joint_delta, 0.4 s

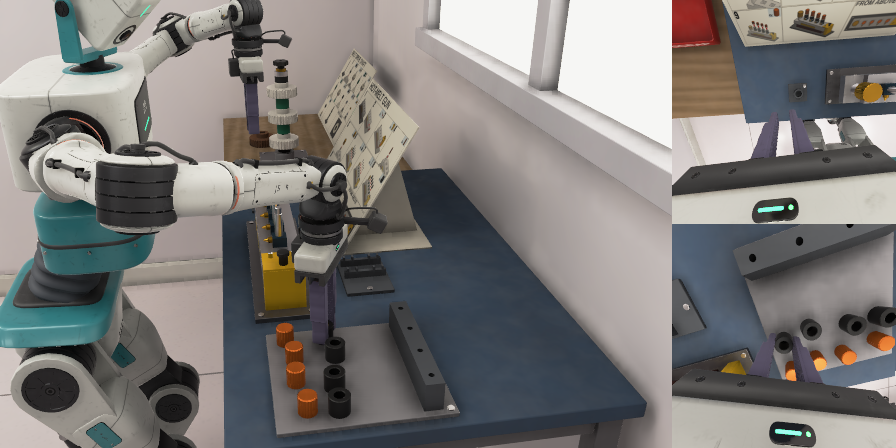R joints 115 64 -124 110 96 -76 68, 422 -335 22, 1 0 -100, -43 -90 0, 31. L joints 113 66 -88 121 -70 105 -119, 353 284 180, 0 0 -100, 7 -100 0, 21. Torso joints 333. Base. Camera 294 -1216 627, 15 89 -43, 99 -17 -1

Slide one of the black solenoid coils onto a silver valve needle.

R519501517503517470501490 B500500500
